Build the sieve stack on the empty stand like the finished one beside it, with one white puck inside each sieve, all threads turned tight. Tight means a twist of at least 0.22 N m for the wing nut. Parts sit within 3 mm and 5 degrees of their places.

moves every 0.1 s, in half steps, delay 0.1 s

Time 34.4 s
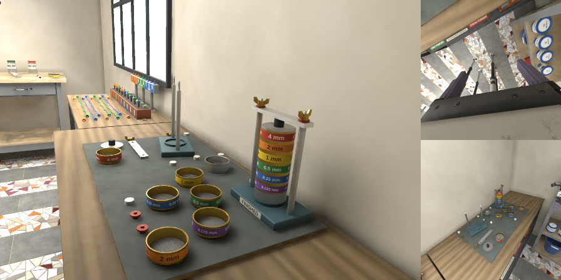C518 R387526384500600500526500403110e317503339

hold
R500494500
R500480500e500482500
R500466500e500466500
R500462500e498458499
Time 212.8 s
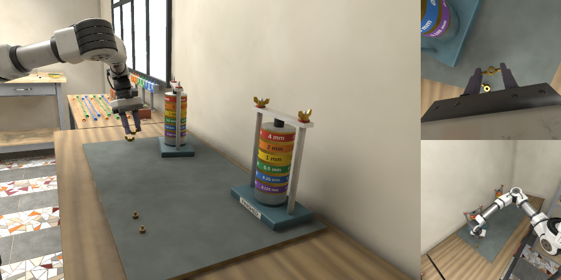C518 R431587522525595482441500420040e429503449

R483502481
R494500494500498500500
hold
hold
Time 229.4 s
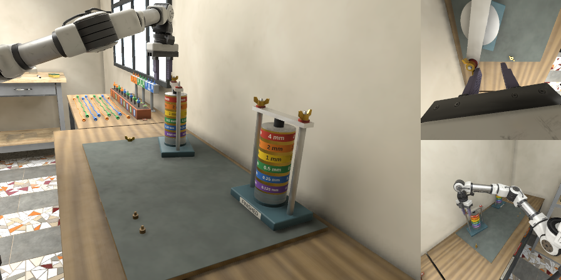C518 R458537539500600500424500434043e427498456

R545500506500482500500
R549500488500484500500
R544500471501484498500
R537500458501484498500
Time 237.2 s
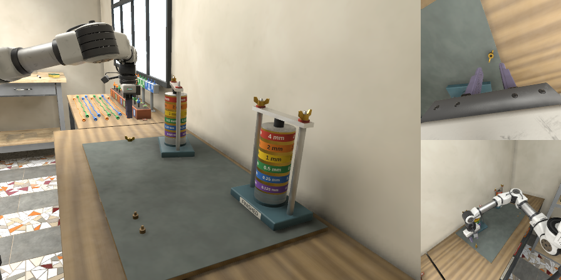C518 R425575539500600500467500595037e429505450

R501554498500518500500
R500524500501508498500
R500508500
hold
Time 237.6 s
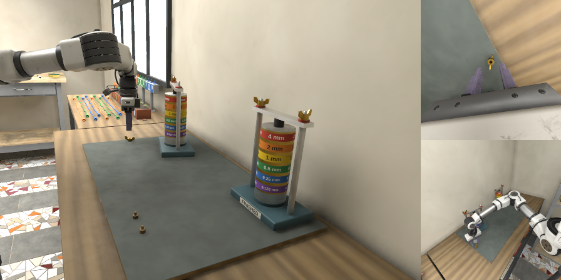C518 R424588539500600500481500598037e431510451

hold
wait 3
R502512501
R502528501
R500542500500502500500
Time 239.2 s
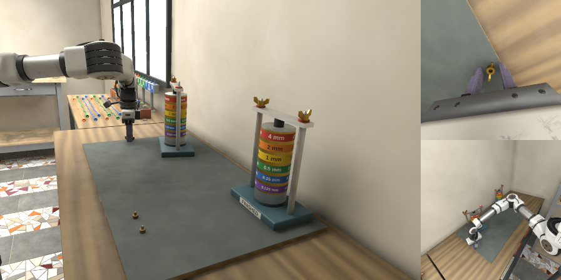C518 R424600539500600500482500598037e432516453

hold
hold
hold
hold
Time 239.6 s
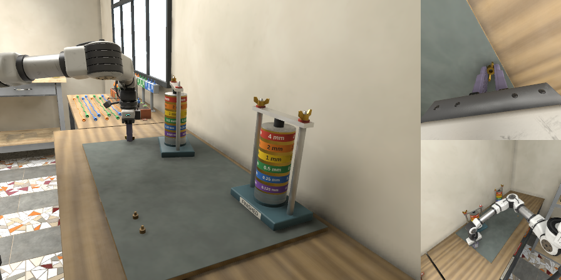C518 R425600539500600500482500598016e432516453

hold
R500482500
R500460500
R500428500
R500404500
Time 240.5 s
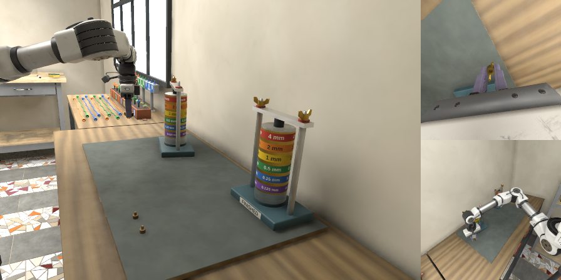C518 R425572539500600500482500598016e429503450

R531442479
R551448465
R570446453
R579442448
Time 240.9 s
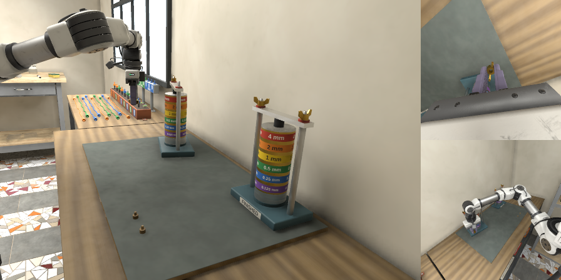C518 R432560534500600500482500598016e427499445

R582440445
R584438445
R584436445
R584436445
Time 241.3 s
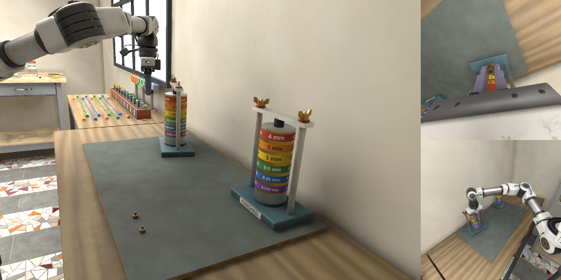C518 R449547522500600500482500598016e425495436

R584438445
R581438447
R581438447
R576442449
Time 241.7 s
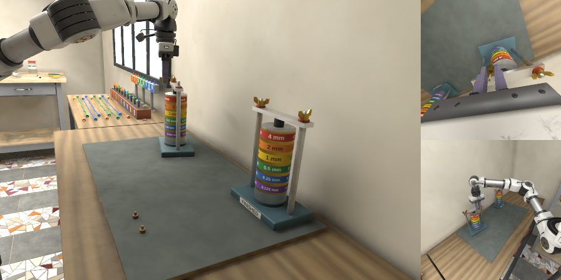C518 R466534511500600500482500598016e423493434

R559456460
R539470474
R519486488
hold
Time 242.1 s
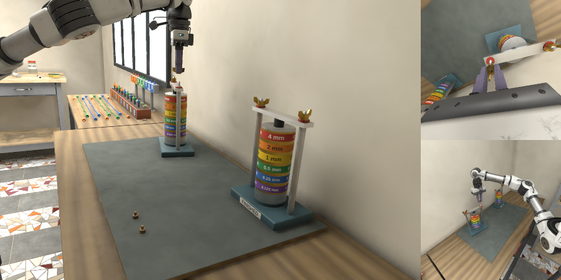C518 R476526504500600500482500598016e422490435

hold
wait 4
R499510502
R499522502
R500528500
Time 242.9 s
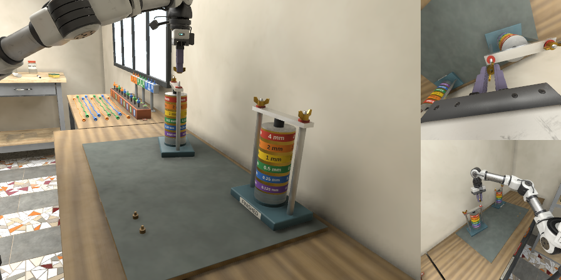C518 R477526503500600500482500598016e422491435

R500524500
R498520499
R498518499
R500514500
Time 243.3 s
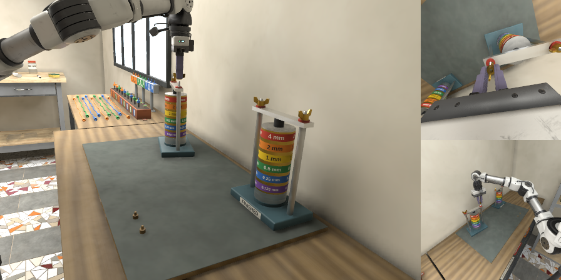C518 R477531504500600500482500598016e423493434

R500512500
hold
hold
hold
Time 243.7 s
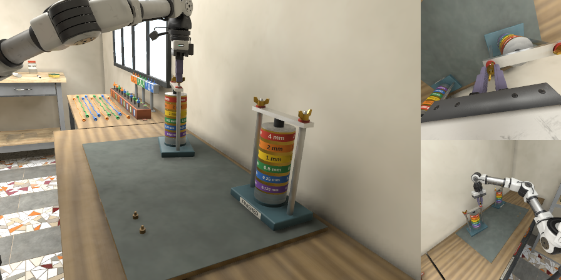C518 R477534504500600500482500598016e423494433

R500504500
R500508500
R500512500
R500510500
R500506500
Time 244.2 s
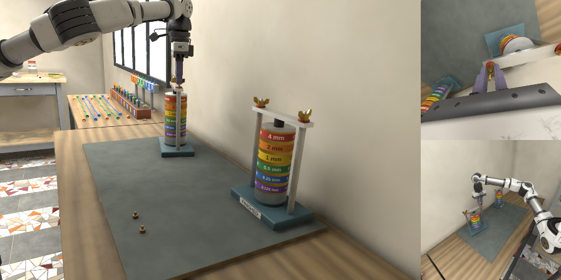C518 R477535503500600500482500598016e424494433

hold
hold
R500502500500542500500
R500502500500584500500
R500502500500608500500
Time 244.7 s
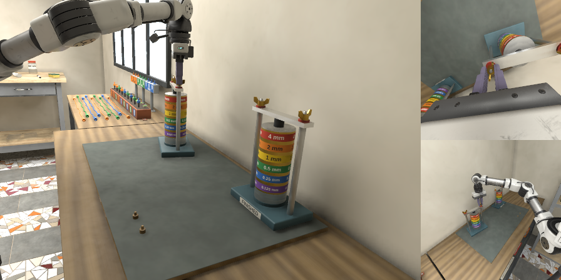C518 R477536503500600500484500599016e423494433

R500502500500608500500
R500502500500608500500e499498502
R500502500500602500528e504510499
R500502500500566500500
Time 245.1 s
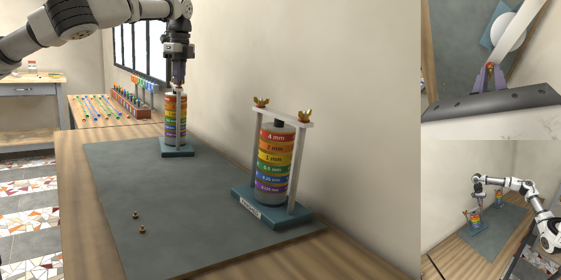C518 R477536503500600500555500584016e422491433

R500502500500528500500
hold
hold
hold
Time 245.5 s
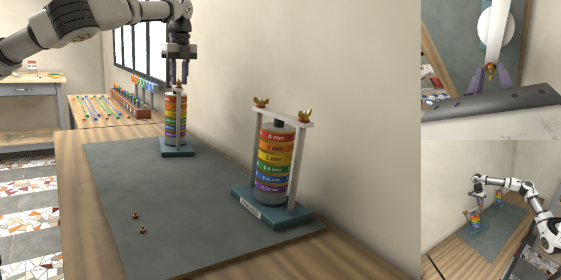C518 R477536503500600500583500556038e423492433

R501498496500498500500
R500498477500492500500
R500500453500486500500
R491500448500484500500
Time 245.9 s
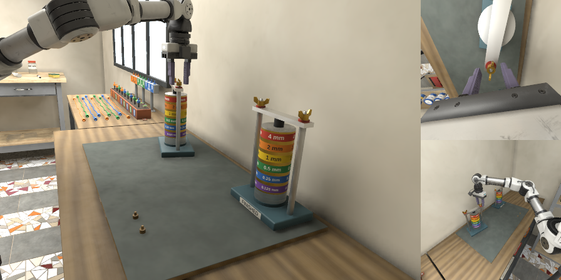C518 R477536503500600500582500557044e422492432

R481500459500484500500
R469500480500482500500
R461502496500482500500
R458500515499482502500
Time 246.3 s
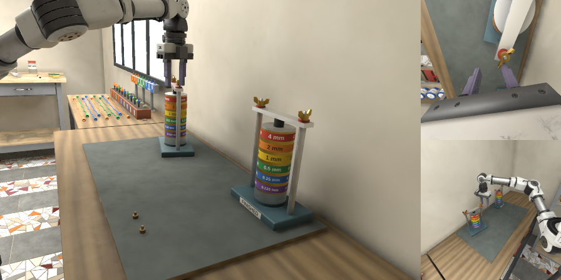C518 R474536494500600500574500567044e419492423

R466500530499484502500
R481500542500482500500
R499500544500482500500
R522500533500482500500
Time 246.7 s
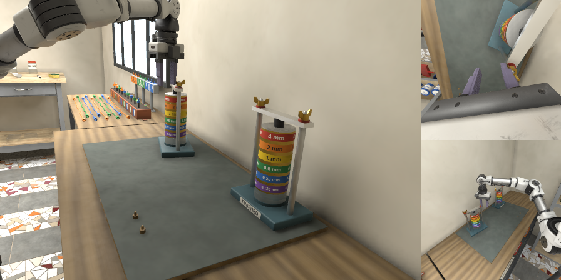C518 R467536498500600500566500575043e419491423

R537500520502482501500
R549500501502482501500
R550502484500484500500
R544502467501484498500
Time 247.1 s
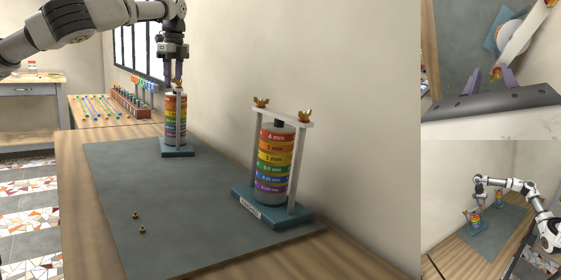C518 R472536503500600500557500582043e422493430

R530502458501484498500
R508500454500484500500
R488498462500484500500
R469500474500484500500
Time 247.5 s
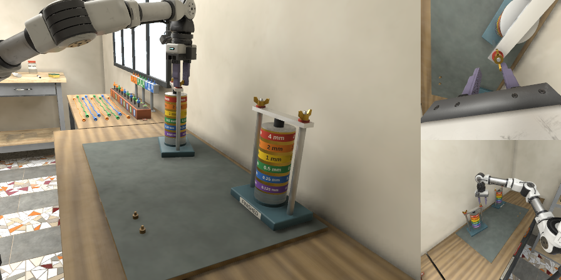C518 R479536496500600500546500589044e422495427

R459500489500482500500
R456500510498482499500
R461500526498482499500
R476500538499482502500
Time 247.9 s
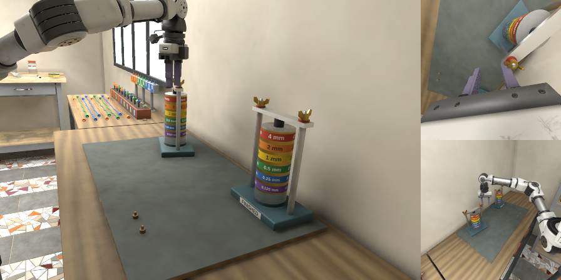C518 R472536493500600500534500594044e420494421

R496500539501482503500
R519500535500484500500
R537500526500484500500
R549500511500482500500
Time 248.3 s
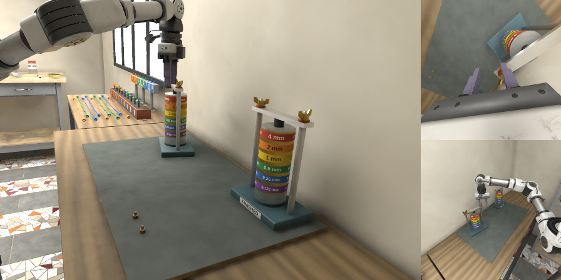C518 R471536500500600500523500597043e422495426

R555502495502482501500
R549502477503484499500
R534502465501484498500
R510500461499484497500
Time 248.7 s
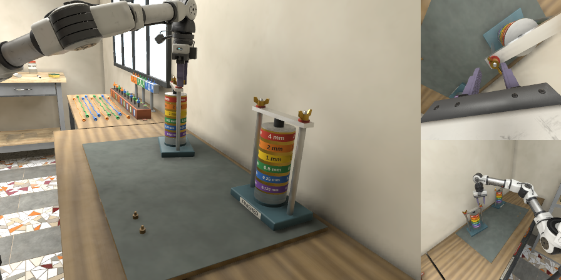C518 R481537500499600500510500599044e424497432

R490500462498484499500
R470500470500484500500
R457500482500484500500
R453500500500482500500
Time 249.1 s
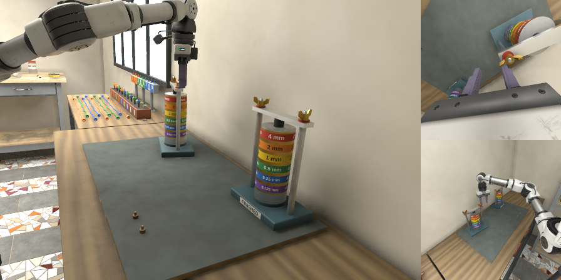C518 R480537493500600500499500600044e423497425

R460500517500482500500
R478500532500482500500
R496500541499482502500
R517500540499482502500
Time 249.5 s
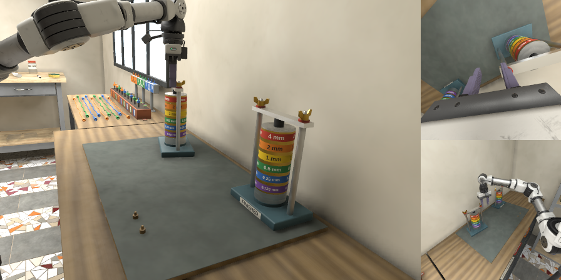C518 R473537495501600500487500599043e422497422

R534500536500484500500
R547500522500484500500
R555500507503482499500
R549502488503484499500
